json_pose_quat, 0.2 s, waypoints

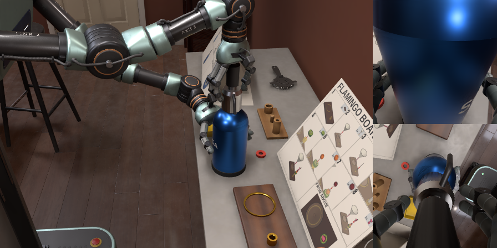R 666 -63 267, 0 0 -100, -89 -45 0, 65, tips 0 -42 146, 12 40 147, -12 40 147. L 667 -62 94, 46 -85 -26, -88 -47 0, 118, tips 0 69 146, 12 -66 147, -12 -66 147. Base. Camera 526 -953 815, 2 81 -59, 100 -4 -3
{"right": {"position": [0.666, -0.063, 0.267], "rotation": [0.001, 0.852, -0.524, -0.001], "gripper": 0.065, "thumb": [0.000, -0.042, 0.146], "index": [0.012, 0.040, 0.147], "middle": [-0.012, 0.040, 0.147]}, "left": {"position": [0.667, -0.062, 0.094], "rotation": [0.313, 0.680, -0.407, 0.523], "gripper": 0.118, "thumb": [0.000, 0.069, 0.146], "index": [0.012, -0.066, 0.147], "middle": [-0.012, -0.066, 0.147]}, "base": [0.000, 0.000, 0.000]}

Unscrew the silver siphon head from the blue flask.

{"right": {"gripper": 0.047, "thumb": [0.000, -0.030, 0.146], "index": [0.012, 0.028, 0.147], "middle": [-0.012, 0.028, 0.147]}, "left": {"position": [0.667, -0.062, 0.093], "gripper": 0.097, "thumb": [0.000, 0.053, 0.146], "index": [0.012, -0.055, 0.147], "middle": [-0.012, -0.055, 0.147]}}
